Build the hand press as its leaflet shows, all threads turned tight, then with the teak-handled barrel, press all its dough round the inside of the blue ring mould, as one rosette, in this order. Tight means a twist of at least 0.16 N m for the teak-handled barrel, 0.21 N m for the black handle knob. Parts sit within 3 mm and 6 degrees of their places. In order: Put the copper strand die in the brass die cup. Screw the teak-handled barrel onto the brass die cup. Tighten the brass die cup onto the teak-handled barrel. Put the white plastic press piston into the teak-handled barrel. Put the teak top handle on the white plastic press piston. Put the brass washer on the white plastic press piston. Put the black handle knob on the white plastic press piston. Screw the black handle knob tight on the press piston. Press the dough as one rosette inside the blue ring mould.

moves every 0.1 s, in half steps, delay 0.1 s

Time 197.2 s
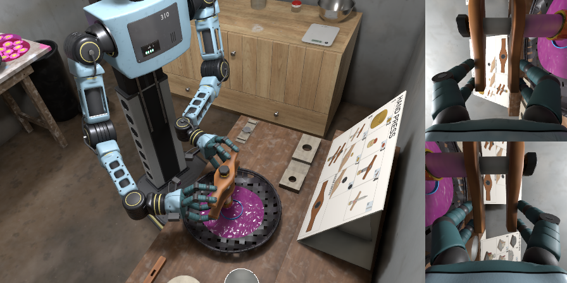C546 R487697381600500499500400500069t519456631i519541632m481541632r481456632e392687446 L501697418572500430500600500069t519544631i519458632m481459631r481544631e488687528

Rr500503500 Lt500499500i500498500m500499500r500499500e527488486
R500498500t500508500i500491500m500491500r500512500 L501498498t500494500i500505500m500507500r500491500e532484478
R499500483t500520498i500473496m500473496r500530496 L499500483t500482498i500525497m500525496r500473497e515480467
R495502469t500532494i500455486m500455487r500547487 L498502468t500469494i500544488m500544487r500453488
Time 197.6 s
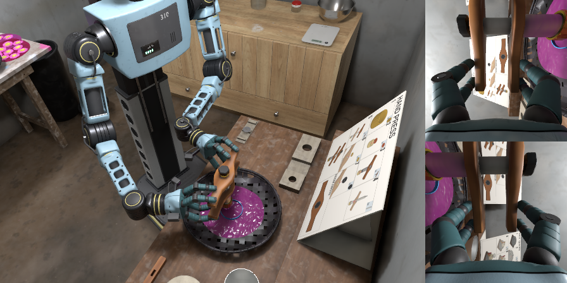C546 R487697380600500499500400500068t519457631i519541632m481541632r481457632e393687446 L501698417572500430500600500069t519543631i519458632m481459631r481543631e492685525

R494502471t500530495i500457488m500458488r500544489 L496502472t500467493i500547485m500547484r500450484
Rt500522498i500467493m500467493r500534494 L496500484t500475496i500538491m500538490r500461491
Rt500514500i500478497m500479497r500522498 Lt500483499i500527496m500527495r500472496
Rt500508500i500486499m500487499r500514499 Lt500490500i500516499m500516498r500483499
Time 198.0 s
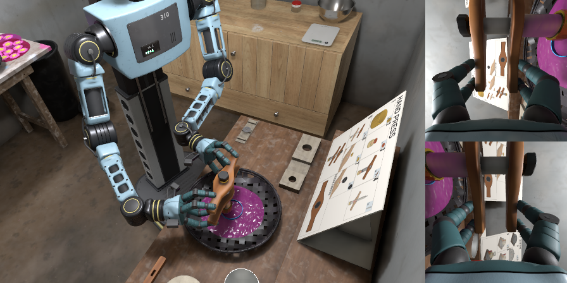C546 R486698376600500499500400500064t519459631i519539632m481539632r481459632e394686443 L500698413572500430500600500064t519540630i519461631m481461631r481541631e491683521

Rt500505501i500492500m500493500r500508500 Lt500494501i500509500m500509500r500489500
Rt499502500i500496500m500497500r500504500 L501498503t500497500i500504500m500505500r500494500
R503498499t499504500r500506500 L504500500t500498500i500502500m500502500r500496500
R518498490t500513499i500483498m500483498r500520498 L518498490i500504500m500504500r500497500
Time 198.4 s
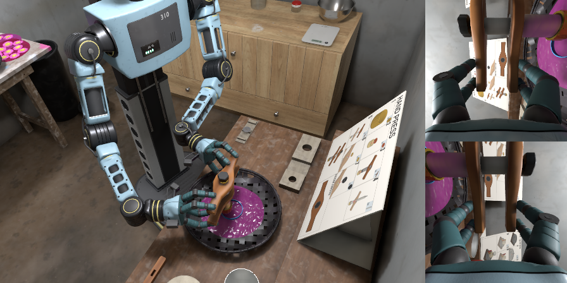C546 R486698376600500499500400500067t519457631i519540632m481540632r481457632e394685443 L500698413572500430500600500066t519542631i519460632m481460631r481542632e491683521

R529498483t500525496i500465491m500466492r500538492 L528500484t500489499i500515498m500516498r500484498
R525498485t500531493i500456485m500457486r500546486 L527498486t500479497i500529494m500529494r500470494
Rt500523496i500465491m500466491r500536492 Lt500469494i500543487m500543487r500454487
R505498499t500515499i500475496m500476496r500525497 Li500542487
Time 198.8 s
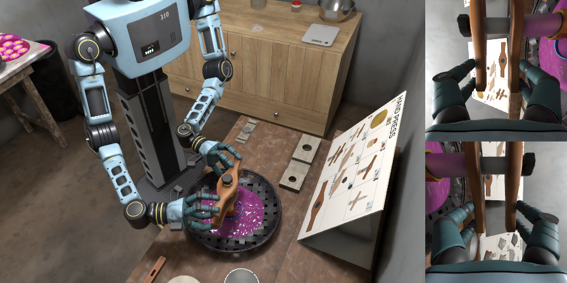C546 R490699373600500499500400500062t518460631i519538631m481538631r481460632e398684440 L504699410572500430500600500064t519541631i519461631m481461631r481542631e491682519

Rt500508500i500485498m500486498r500514499 Lt500477497i500533492m500534492r500466493
Rt500504501i500491500m500492500r500509500 L500498504t500485498i500524495m500524495r500477496
Rt500502501i500496500m500497500r500505500 Lt500490499i500517497m500517497r500485498
Rt500504500r500509500 Lt500494500i500510499m500511499r500491500
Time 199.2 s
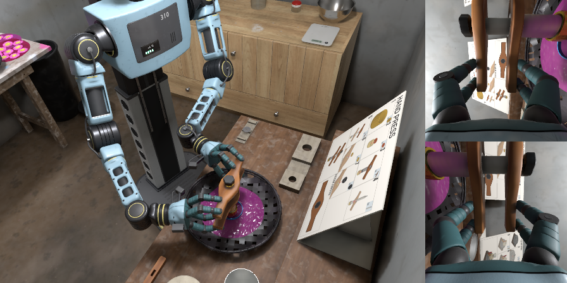C546 R490699373600500499500400501065t518458631i519539632m481539632r481457632e399684440 L504698410572500430500600500061t519539630i519462631m481463631r481539631e491682519

Rt500511499i500487498m500488498r500520498 Lt500495500i500508499m500509499r500493500
Rt500522497i500471494m500472495r500535494 Lt500496501i500505500m500506500r500495500
R503496507t500534492i500453482m500454483r500552482 L503498507t500497500i500503500m500504500r500496500
R519498511t500533492i500452481m500453482 L520498513t500495500i500506500m500506500r500493500
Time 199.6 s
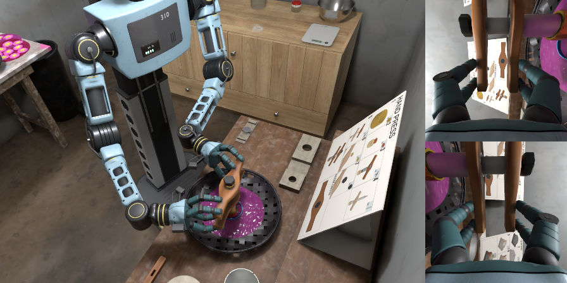C546 R490698373600500499500400500061t519461631i519537631m481537631r481461632e399684440 L504699410572500430500600500065t519543631i519461631m481462631r481544631e491682519

R531500519t500525495i500461488m500462488r500538489 L532498517t500482498i500525495m500525495r500473496
R527498517t500517498i500471493m500472494r500528494 L529498518t500467493i500546484m500546484r500451486
R516498512t500510500i500482497m500482498r500517498 Lt500454484i500560466m500560466r500435468
Rt500503501i500492500m500493500r500507500 Lt500457486i500557470m500557470r500440473
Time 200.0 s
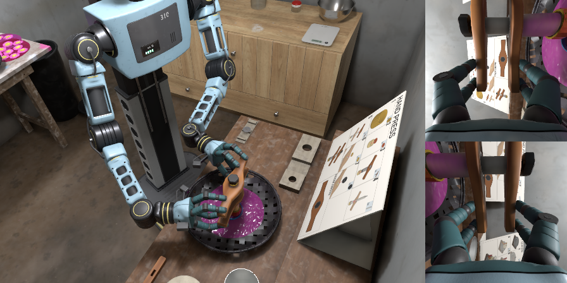C546 R494699375600500499500400500061t518460631i519537631m481537631r481460632e401684440 L508699412572500430500600500060t519540631i519464631m481464631r481540631e494683522

Rt500502501i500497500m500498500r500506500 Lt499466490i500549478m500549478r500451481
Rt500509500i500489499m500490499r500518499 Lt499474494i500540485m500540485r500463488
Rt500523496i500470493m500471493r500537492 Lt499481497i500531491m500531491r500472493
R502496508t500538489i500450478m500450479r500558477 L501500510t500488499i500519497m500519497r500483498
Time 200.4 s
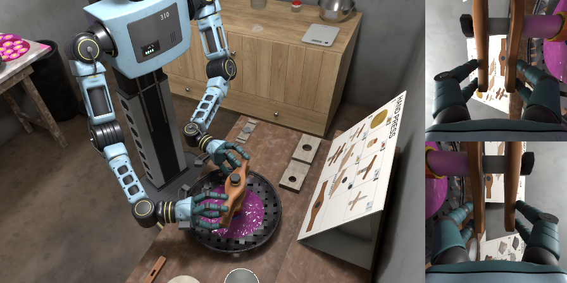C546 R494699375600500499500400501063t518458632i519538632m481538632r481457632e401684440 L509699412572500430500600500057t519538630i519465631m481465631r481537631e494683522

R502496527t500542487i500444472m500444473r500562471 L502502527t500497500i500505500m500505500r500496500
R501498540t500536489i500448475m500448475r500554476e480516521 L501500540t500499500i500499500m500499500r500498500
R500498538t500527494i500456483m500456483r500542485 L501498536t500499500r500501500
Rt500521496i500465489m500466489r500533490 L502496524t500486499i500520496m500520496r500480498
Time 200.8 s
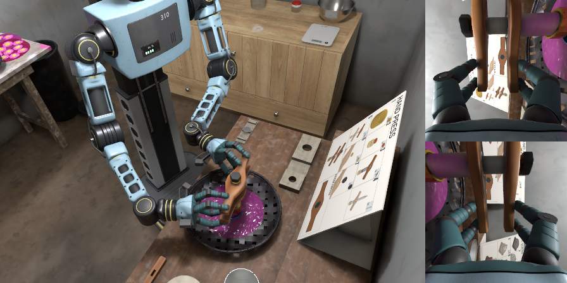C546 R495699378600500499500400500055t519464630i519535631m481535631r481465632e399686443 L509699416572500430500600500064t519541630i519462631m481462631r481543631e496685526

Rt500514499i500475494m500476494r500524495 Lt500472495i500541487m500540487r500459490
Rt500507500i500485498m500486498r500513498 Lt500458487i500555472m500555472r500441475
Rt500500501i500497500m500498500r500502500 Lt500460487i500553474m500552474r500443476
Rt500500501i500501500m500502500r500502500 Lt500468492i500545481m500545481r500455484
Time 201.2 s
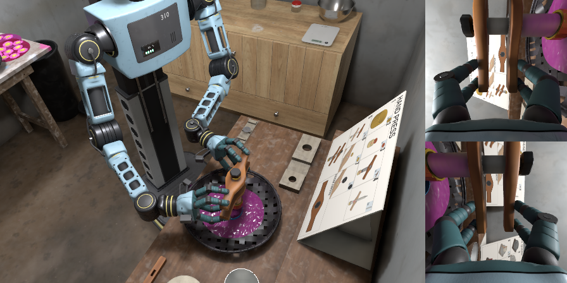C546 R495699380600500499500400501060t518460631i519536631m481536631r481459632e398686444 L509699417572500430500600500055t519537630i519466631m481467631r481537631e497685527

Rt500508500i500492499m500493499r500516499 Lt500476495i500536488m500536488r500467491
Rt500522497i500473494m500473494r500536493 Lt499483498i500527493m500527493r500477495
Rt500537490i500452480m500452481r500556479 Lt499490499i500517497m500517497r500487498
R501494503t500539488i500448475m500448475r500558474 L498498503t499493500i500511499m500511499r500493499
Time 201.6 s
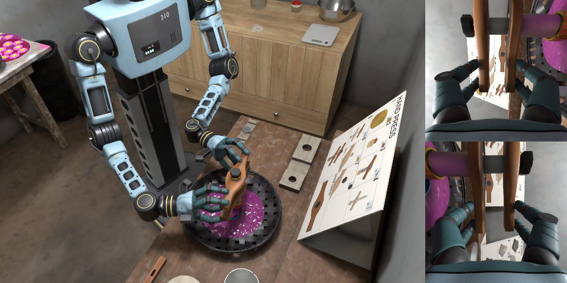C546 R495699380600500499500400501058t518461631i519536631m481536631r481461632e398686444 L509699418572500430500600500056t519538630i519466631m481467631r481538631e497685527

R500496504t500531491i500454480m500453480r500547481 Lt500494500i500507499m500507499r500492499
Rt500522495i500463487m500463487r500536488 Lt500493500i500507499m500506499r500490500
Rt500515498i500473493m500473493r500525494 Lt500488499i500514498m500514498r500482499
Rt500508500i500483497m500483497r500515498 Lt500481498i500525495m500525495r500472496
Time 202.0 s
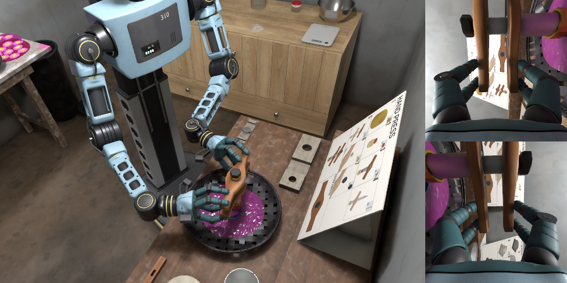C546 R495699380600500499500400500054t519464631i519534631m481534631r481466632e398686444 L509699418572500430500600500060t519540631i519464631m481465631r481542631e497685527

Rt500501501i500494500m500494500r500504500 Lt500477496i500532491m500531491r500465493
Rt500497501i500502500m500502500r500498500 Lt500480497i500528493m500528493r500470494
Rt500498500i500504500m500505500r500499500 Lt500485498i500521495m500521495r500480497
Rt500506499i500496499m500496499r500512499 Lt500491500i500514498m500513498r500489499
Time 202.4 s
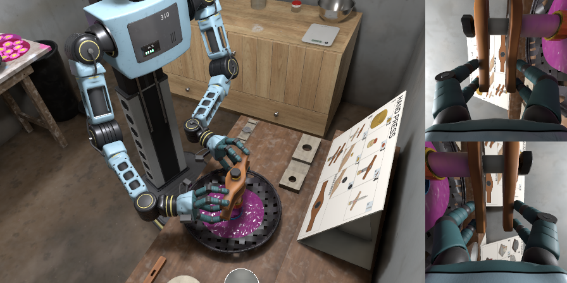C546 R495699380600500499500400500062t518458632i519536631m481536632r481458632e398686444 L509699418572500430500600500054t519537630i519467631m481467631r481537631e497685527

R496496507t500521497i500472494m500472494r500534494 L494498506t500485498i500522495m500522495r500480497
R481498516t500537490i500450479m500450479r500555479 L479500515t500470492i500541483m500541483r500459486
R469500523t500540487i500446472m500445472r500558472 L469502521t500457482i500556465m500556465r500442468
R470500522r500555473 L471500520r500440467
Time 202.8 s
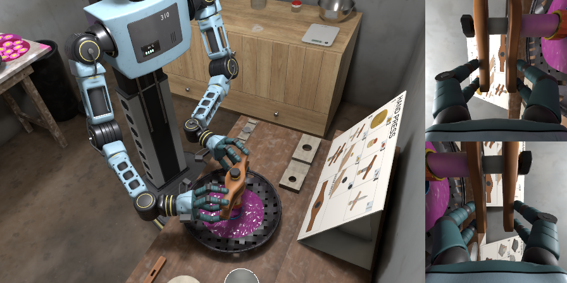C546 R493699381600500499500400500053t518464631i519533631m481533631r481464632e396687445 L507699419572500430500600500053t519536630i519468631m481469631r481537631e496686528

Rt500536488i500448471 Li500556465
Ri500449472 Lt500460484r500444468
Rt500535489
hold
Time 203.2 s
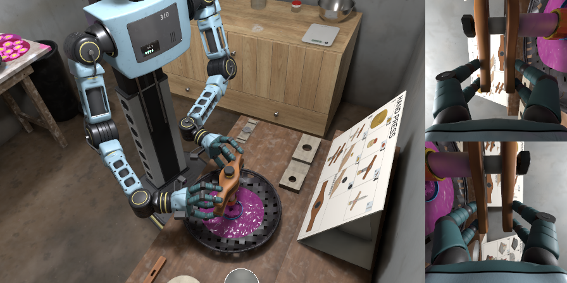C546 R491699383600500499500400500051t518465630i519531631m481532631r481465631e394688447 L505700420572500430500600500050t519534629i519469630m481470631r481535631e495686528

hold
hold
R499484513 L499484513
R499474525 L499472525
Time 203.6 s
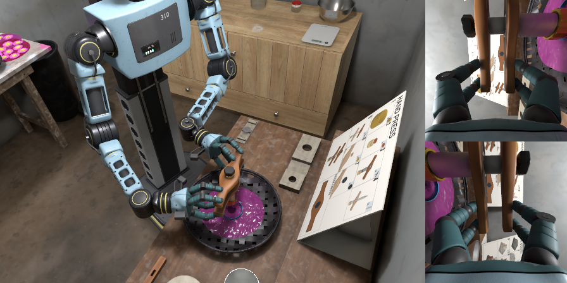C546 R491699383600500499500400500051t518465630i519531631m481532631r481465631e393688447 L504700420572500430500600500050t519534629i519469630m481470631r481535631e495686529

R499468551 L499468551
R497470578 L497470578e532512562
R496480603 L496478603
R495486619 L495486619
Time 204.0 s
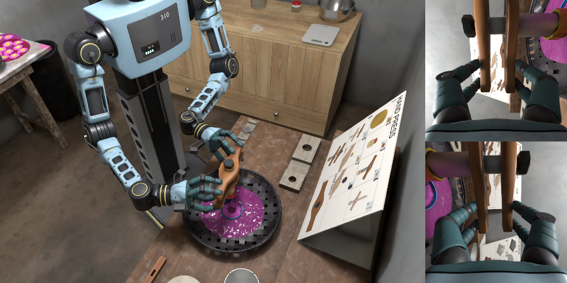C546 R490695391600500499500400500051t519465630i519531631m481532631r481465631e388690454 L504695428572501430500600501050t519534630i519469631m481470631r481535631e499688537

R496494626 L496492626498500499500
R496496629 L496496629
R495498631 L496496629
R496500629 L495500628e530486600
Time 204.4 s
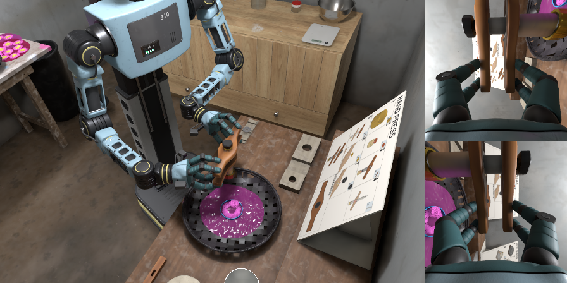C546 R490694410600500498500400500051t519465630i519531631m481532631r481465631e380692467 L504694448571501430500600501050t519534630i519469631m481470631r481535631e504689554

R496510622 L494510621
R496524610 L494524609
R497540594 L497540594
R497552578 L497552578
